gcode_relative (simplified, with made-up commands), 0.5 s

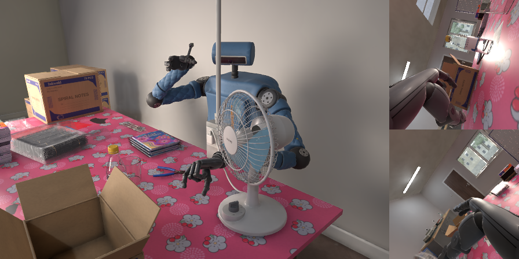R 422 -1 475, 29 96 2, 95 -29 9, 96, tips 17 -13 122, 29 106 124, 6 107 125, -18 107 121. L 674 392 98, 68 43 -59, -73 38 -56, 38, tips 17 -9 124, 27 -84 125, 6 -44 75, -13 -40 67. Camera 1245 1124 656, -58 -74 -34, -78 62 -3

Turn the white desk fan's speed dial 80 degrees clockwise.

T1 G91 G1 X0.0 Y-0.3 Z0.0
T2 G91 G1 X-7.6 Y41.7 Z-2.0 A1.6 B9.1 C29.6 S30.3
T2 M100 (thumb) 0.2 -2.3 -0.2
T2 M100 (index) -0.5 4.1 -0.5
T2 M100 (middle) 0.0 -0.2 0.2
T2 M100 (ring) 0.1 1.4 0.1
